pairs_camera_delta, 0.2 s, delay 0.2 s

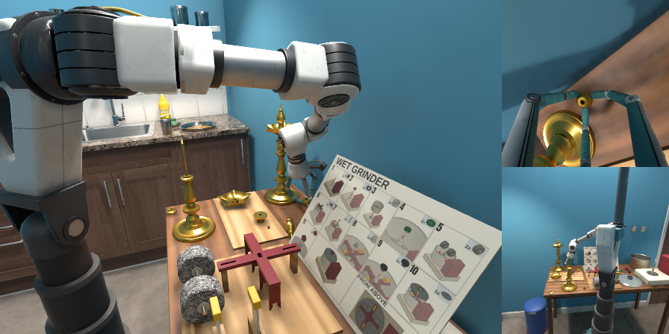R 211 133 1023, 27 78 56, -71 56 -43, 28, tips 0 -22 198, 16 10 198, -18 11 198. Base. Camera 509, -5 -94 -35

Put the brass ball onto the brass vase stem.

position x=-6 y=-23 z=-10 grip=-15 thumb thumb_x=+0 thumb_y=+13 thumb_z=-4 index index_x=-17 index_y=-9 index_z=-6 middle middle_x=+17 middle_y=-11 middle_z=-7 | base forward=+0 left=+0 turn_left=+0.0
